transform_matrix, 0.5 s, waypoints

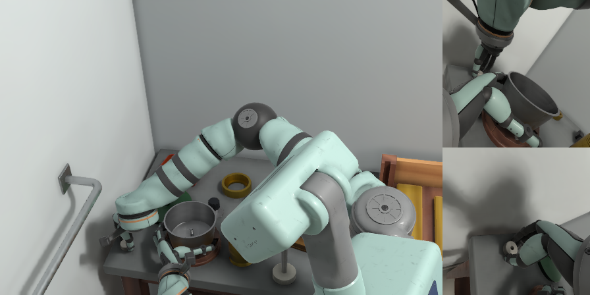R 662 -190 13, 0 0 -100, 83 -55 0, 21, tips 13 22 104, 18 57 106, 3 53 105. L 530 -246 48, -8 -98 -17, -100 8 0, 81, tips 13 25 95, 18 -103 95, 3 -104 96. Base. Camera -81 553 1072, 42 -66 -62, -86 -50 -5
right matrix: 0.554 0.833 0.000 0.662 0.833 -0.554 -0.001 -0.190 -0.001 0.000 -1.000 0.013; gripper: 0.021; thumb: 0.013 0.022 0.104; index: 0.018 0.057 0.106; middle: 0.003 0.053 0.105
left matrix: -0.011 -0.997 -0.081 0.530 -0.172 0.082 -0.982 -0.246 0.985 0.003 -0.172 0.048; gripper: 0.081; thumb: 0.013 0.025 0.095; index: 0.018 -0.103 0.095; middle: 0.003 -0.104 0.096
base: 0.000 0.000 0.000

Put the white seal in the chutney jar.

right matrix: 0.670 0.742 -0.001 0.644 0.742 -0.670 0.002 -0.200 0.001 -0.002 -1.000 0.073; gripper: 0.006; thumb: 0.015 0.035 0.100; index: 0.017 0.046 0.103; middle: 0.003 0.050 0.103
left matrix: -0.011 -0.997 -0.081 0.530 -0.172 0.082 -0.982 -0.246 0.985 0.003 -0.173 0.048; thumb: 0.013 0.025 0.094; index: 0.018 -0.104 0.094
